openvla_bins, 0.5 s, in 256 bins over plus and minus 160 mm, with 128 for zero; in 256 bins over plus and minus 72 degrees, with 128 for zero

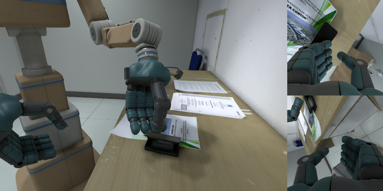R -267 112 453, 55 45 71, -54 84 -12, 42, tips 0 -35 180, 43 32 184, 14 32 184, -14 32 184, -43 32 184. L 25 76 431, 6 99 -16, 40 -17 -90, 17, tips 0 21 180, 43 -22 185, 14 -22 185, -14 -22 185, -43 -22 185. Camera 345, 1 -92 -39

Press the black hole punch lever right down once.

128 128 128 128 128 128 68 128 128 128 128 128 128 128 128 128 128 128 128 128 128 128 127 69 137 123 134 125 86 128 145 128 128 124 124 128 112 128 128 111 128 128 111 127
